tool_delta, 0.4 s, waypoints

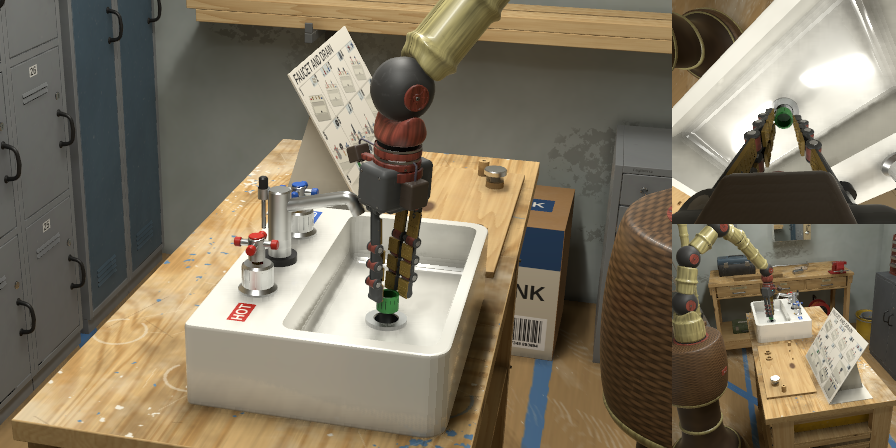R 82 647 1397, -3 100 4, -76 0 -65, 29. Base. Camera 1606, 1 37 93, 100 -2 0

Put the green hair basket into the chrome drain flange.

R500502510500500500497 B500500500
